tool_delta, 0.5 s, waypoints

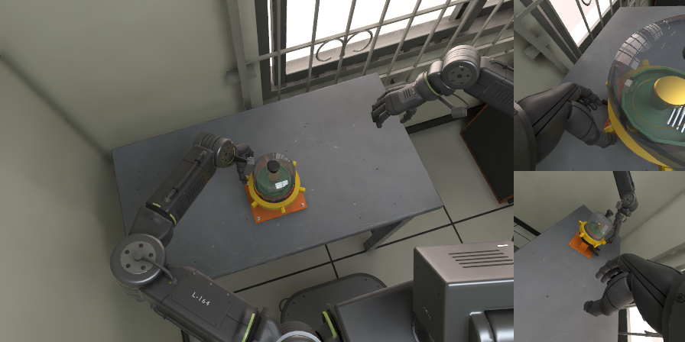R 277 848 456, 0 100 0, -99 0 -12, 44, tips 12 11 105, 18 68 106, 3 68 105, -10 68 102, -23 70 92. L -81 958 379, 17 91 -37, -20 -34 -92, 54, tips 13 -6 105, 18 -73 106, 3 -72 105, -11 -74 102, -22 -72 92. Base. Camera 1044, -5 93 37, 100 6 0

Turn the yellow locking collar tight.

R501499500500500500501t500500500i500501500m500500500r500500500l500499500 L571438495469462593502t500500500i500499500m500500500r500500500l499497499 B500500500
